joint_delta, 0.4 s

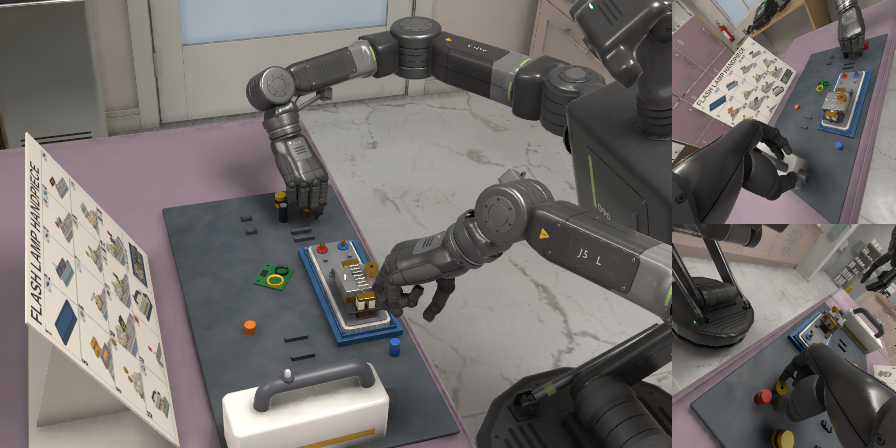R joints 103 64 -87 80 125 -88 -91, 518 -354 25, 0 0 -100, -26 97 0, 11, tips 16 28 124, 15 65 125, 7 43 74, -10 40 66, -21 39 59. L joints 145 46 -110 115 97 -53 30, 524 104 183, 0 0 -100, -77 64 0, 24, tips 15 -27 124, 24 -66 125, 7 -66 125, -10 -40 66, -22 -39 59. Torso joints 93. Camera 922 867 950, -28 -75 -60, -94 33 3

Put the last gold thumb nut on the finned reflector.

R522499514506503476526489t501510497i501490497m500500499r500500499l500500499 L500500500500500500500499t500500500i500500500r500500500l500500500
